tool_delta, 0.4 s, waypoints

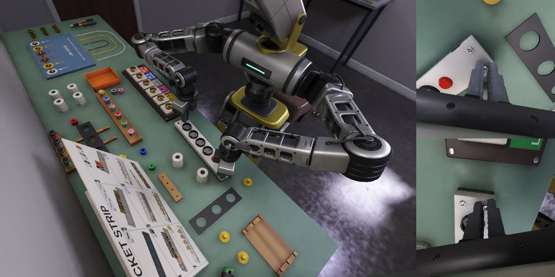R -39 651 608, -1 100 0, 53 0 85, 8. L 112 649 353, 0 100 0, -24 0 -97, 8. Base. Camera 696, 7 79 61, 100 -9 0

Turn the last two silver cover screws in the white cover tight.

R500500500500500501515 L499499500500499500510 B500500500
